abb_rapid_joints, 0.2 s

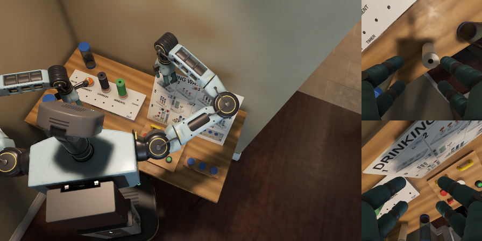R joints 122 73 -102 115 -74 102 20, 401 -313 311, 0 0 -100, -92 -38 0, 38, tips 19 -27 131, 19 28 131, -19 27 131, -19 -27 131. L joints 105 39 -100 122 -81 84 -77, 373 90 218, 1 0 -100, -93 -37 -1, 44, tips 18 30 131, 19 -30 131, -19 -30 131, -19 30 131. Torso joints 681. Base. Camera -250 -197 1322, 40 -14 -91, -16 -98 8
T_ROB_R: MoveAbsJ [121.7,73.4,-102.3,115.2,-74.3,102.5,20.2], vmax, fine, tool0;
T_ROB_R: g_MoveTo 38.4;
T_ROB_R: Set_thumb [18.6,-27.1,130.9];
T_ROB_R: Set_index [18.6,27.5,130.8];
T_ROB_R: Set_middle [-18.6,27.4,130.7];
T_ROB_R: Set_ring [-18.6,-27.1,131.1];
T_ROB_L: MoveAbsJ [105.4,39.0,-99.5,121.9,-80.6,83.6,-77.1], vmax, fine, tool0;
T_ROB_L: g_MoveTo 44.4;
T_ROB_L: Set_thumb [18.5,30.3,131.0];
T_ROB_L: Set_index [18.6,-30.3,130.8];
T_ROB_L: Set_middle [-18.6,-30.3,130.9];
T_ROB_L: Set_ring [-18.6,30.2,130.8];
Set_torso [681.0];
Set_base [0.0,0.0,0.0];

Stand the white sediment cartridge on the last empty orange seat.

T_ROB_R: MoveAbsJ [121.6,73.3,-102.4,115.1,-74.5,102.4,20.1], vmax, fine, tool0;
T_ROB_R: g_MoveTo 38.2;
T_ROB_R: Set_thumb [18.4,-27.5,130.6];
T_ROB_R: Set_index [18.6,27.2,130.7];
T_ROB_R: Set_middle [-18.6,28.1,130.6];
T_ROB_L: MoveAbsJ [102.7,43.3,-104.6,129.3,-86.4,79.7,-73.9], vmax, fine, tool0;
T_ROB_L: g_MoveTo 44.2;
T_ROB_L: Set_thumb [18.2,30.5,131.3];
T_ROB_L: Set_index [18.6,-30.8,130.8];
T_ROB_L: Set_middle [-18.6,-30.7,130.8];
T_ROB_L: Set_ring [-18.6,30.0,130.9];
